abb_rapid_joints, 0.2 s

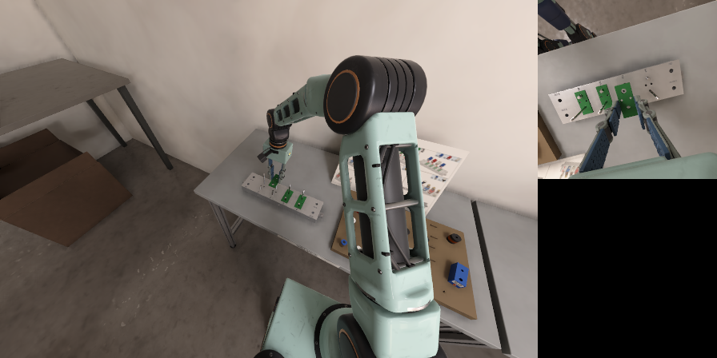R joints -30 43 12 88 -9 51 49, 467 340 103, -1 0 -100, 8 100 0, 31. Torso joints 436. Base. Head 24 50. Camera -10 166 694, 59 26 -77, 40 -92 0
MoveAbsJ [-29.8,42.5,11.5,88.1,-9.3,50.8,49.1], vmax, fine, tool0;
g_MoveTo 30.8;
Set_torso [436.2];
Set_base [0.0,0.0,0.0];
Set_head [23.7,50.1];

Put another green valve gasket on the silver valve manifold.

MoveAbsJ [-29.8,42.8,11.4,88.3,-9.4,50.3,49.2], vmax, fine, tool0;
g_MoveTo 21.1;
Set_base [-0.1,-0.2,0.0];
